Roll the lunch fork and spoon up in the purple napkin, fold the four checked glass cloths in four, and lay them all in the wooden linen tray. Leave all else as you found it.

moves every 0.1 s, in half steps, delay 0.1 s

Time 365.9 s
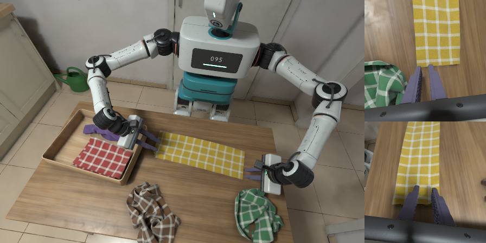C554 R486679350559580507469530410029e419628414 L582683321483593533516469594016e635602360

R530480498511518522500 L503484497495498510500
R533484498508524519505 L504484499494498508503
R536490499507526515500 L506484498494496508500
R537496500506528510504 L505484496497496508500
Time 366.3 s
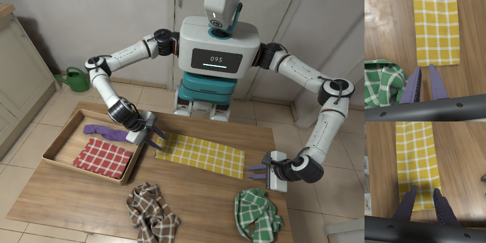C554 R493675349546589505450530419039e422625407 L583679321476593529517475595019e641601363

R538500499506530510500 L503484497497498508500
R537500497506530510505 L503484500495500510500
R538500499506530510500 L506482500495498510500
R537502500506530510505 L507482502495498510504
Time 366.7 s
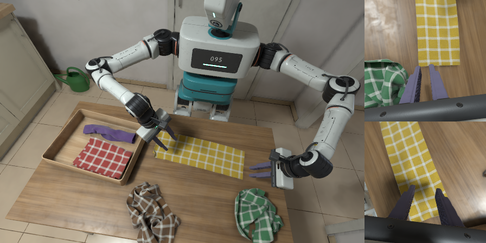C554 R501674349539592500431529434048e425624402 L584675320469592525517480596019e646600366

R537502500505530512500 L507482502495500510500
R537502500506530513504 L504484502495500510505
R537504500508530512500 L505484503495498510500
R537502500506528510505e531482463 L505482503495498510506
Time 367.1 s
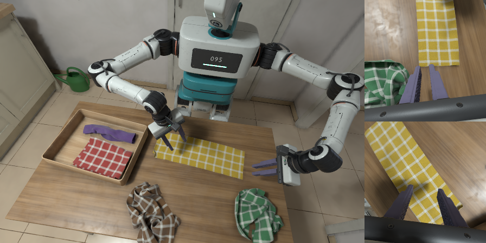C554 R510675349529596496415524453057e431622394 L585671321462590521517485597024e652600370

R538502502506528510500e536482462 L505482503495500510500e521496516
R537502500505530512504 L505482503497500508500e519492516
R537502500505530512500 L507482502497500508500e520496517
R537502500506530510505 L508484503495500510500e522500520
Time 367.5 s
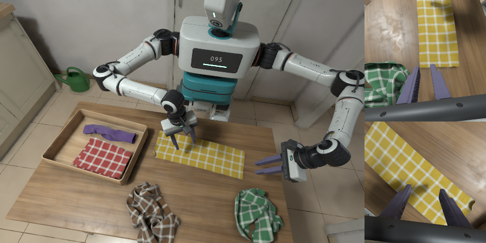C554 R518676349520598495405518474066e440619386 L587667321456588517517490598025e656600374

R538502502508530512500 L505482503495498510500e521500519
R537502503506530513505 L505482503495498510504
R535500501505530512500 L505482503495500510500
R535502501506528510504 L508482503495500510505
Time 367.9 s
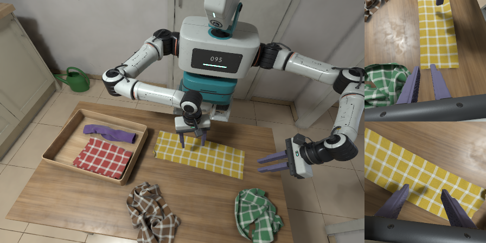C554 R526676350509600497400509498076e452617378 L588663322450585513517495598025e661600378

R538502502506528510500 L505482503497500508500
R539500503505530512500 L505482503497500508500
R527500504504522507500 L504488502497498508500
R511500501
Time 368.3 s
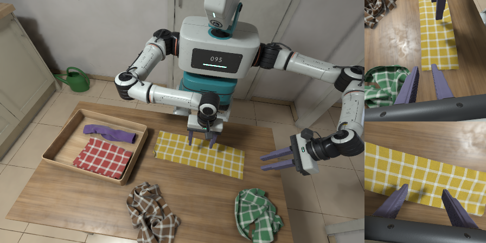C554 R535676350500600500402500520080e464615374 L590659323444582510517500599030e665601382

L500500500500500500500
R500500500500500500500
hold
R500500500500500500506
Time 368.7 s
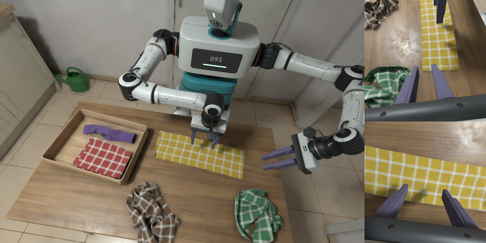C554 R535676350500600500402500522080e464615373 L590659323443582509516500599030e665601382

R497512500
R496530501500500500510
R496540501
R496542501500502500506
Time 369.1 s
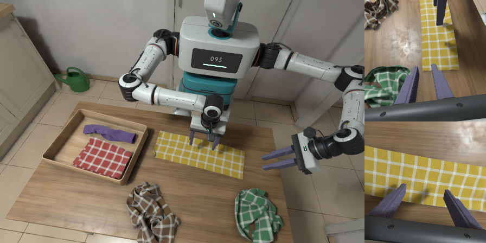C554 R535680350500600500402500522090e463618374 L590659323444582509516500599030e665601382

R494544502
R497544503
R497542503
R497542500
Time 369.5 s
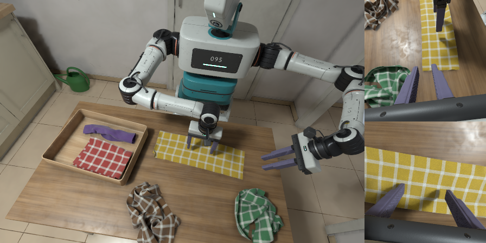C554 R534690351500600501403500523096e463623374 L590659323444582509516500599030e665601382

R497530500
R500514500
hold
hold
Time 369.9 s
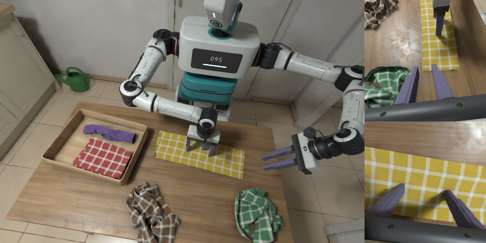C554 R533695351500600500403500523096e462625375 L590659323444582509516500599030e665601382

hold
R500500500
R500502500
R500506500
R500508500
R500506500
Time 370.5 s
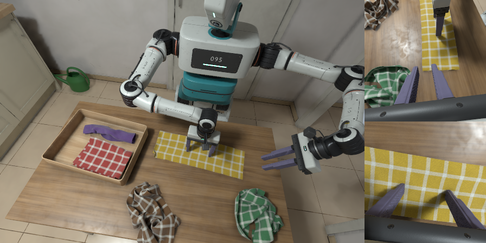C554 R533696351500600500403500523096e462625375 L590659323444582509516500599030e665601382

R500508500500502500496
L500500500
R500506500500500500495
hold
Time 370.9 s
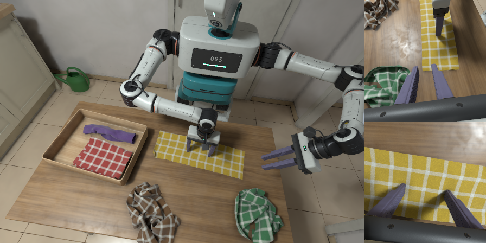C554 R534696351500600500403500523091e462625375 L590659323444582509516500599030e665601382

R498506501500500500496
hold
R498506501500500500495
hold
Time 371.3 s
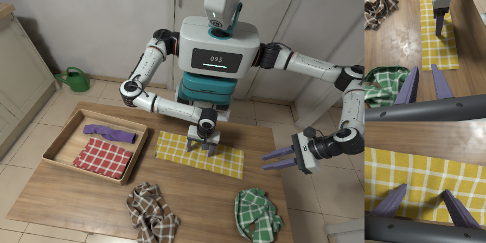C554 R533696351500600500403500523083e462625375 L590659323443582509516500599030e665601382

R500506500501500502495
hold
R498506501500500500496
hold
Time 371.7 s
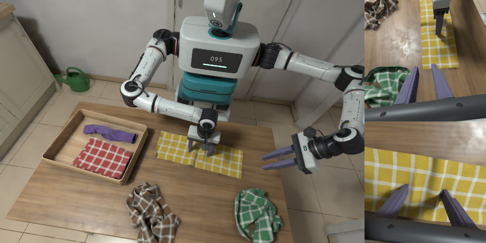C554 R534696351500600500403500523074e462625375 L590659323443582509516500599030e665601382

hold
hold
hold
hold
R497508500
hold
hold
R498506501
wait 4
R497508500
hold
hold
R498506501
hold
hold
hold
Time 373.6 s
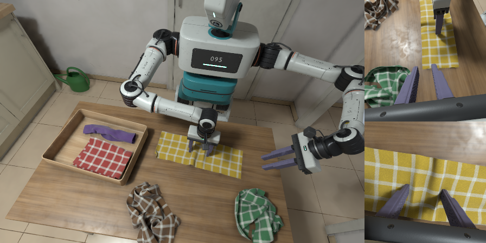C554 R534696351500600500403500523074e463625375 L590659323443582509516500599030e665601382

hold
R497508500
hold
hold
R498506501
hold
hold
hold
hold
R497508500
hold
hold
R498506501
hold
hold
hold
hold
R497508500
hold
R498506501
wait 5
R497508500
hold
R498506501
hold
R497508500500500500494
hold
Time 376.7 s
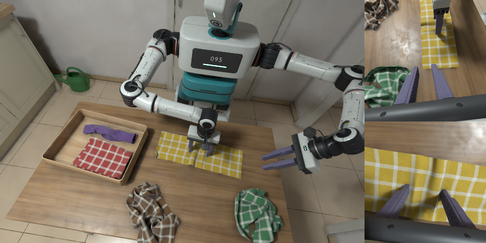C554 R534696351500600500403500523074e462625375 L590659323443582509516500599030e665601382

R498506501
hold
R498506501501500502496
hold
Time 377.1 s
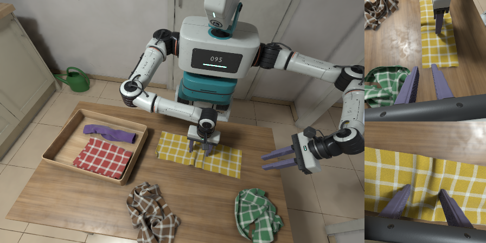C554 R533696351500600500403500523064e463625375 L590659323444582509516500599030e665601382

R500506500502500499496
hold
R498506501500500500497
hold
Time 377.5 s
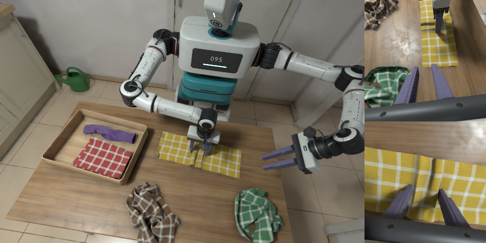C554 R533696351500600500403500523058e462625375 L590659323444582509516500599030e665601382

hold
R498506501501500502497
hold
R500506500500500500500
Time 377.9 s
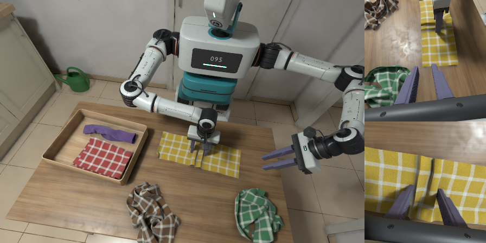C554 R533696351500600500403500523055e463625375 L590659323444582509516500599030e665601382

R500506500500500500496
hold
R498506501500500500497
hold
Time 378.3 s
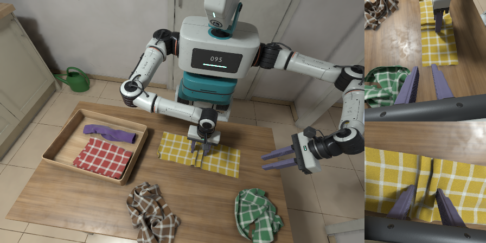C554 R534696351500600500403500523049e462625375 L590659323443582509516500599030e665601382

R497508500
R497508500501500502497
R498506501
hold
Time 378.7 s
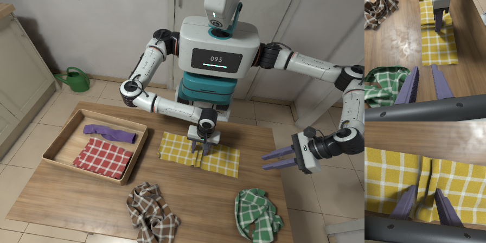C554 R533696351500600500403500523046e463625375 L590659323443582509516500599030e665601382

R498506501500500500496
hold
R498506501500500500494
hold
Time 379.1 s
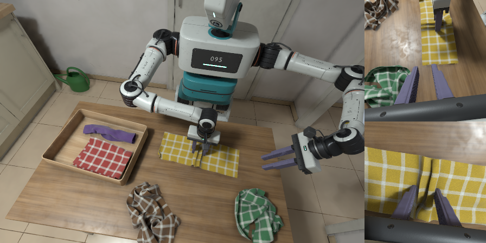C554 R533696351500600500403500523037e462625375 L590659323443582509516500599030e665601382

R500508500501500502496
hold
R498506501502500499496
hold
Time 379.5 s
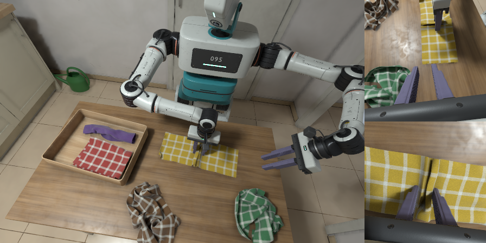C554 R534696351500600500403500523029e462625375 L590659323443582509516500599030e665601382

R497506500500500500497
hold
R500508500501500502497
hold
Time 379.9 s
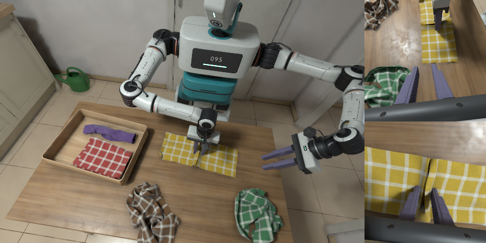C554 R533696351500600500403500523027e462625375 L590659323443582509516500599030e665601382

R498506501500500500494
hold
R498506501500500500496
hold
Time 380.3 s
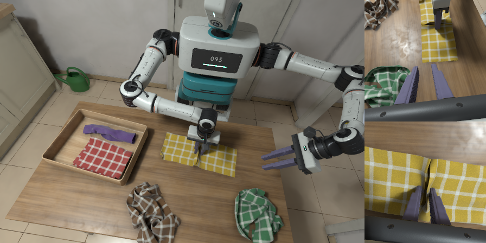C554 R533696351500600500403500523015e462625375 L590659323443582509516500599030e665601382

R498508501501500502493
hold
R498506501
hold
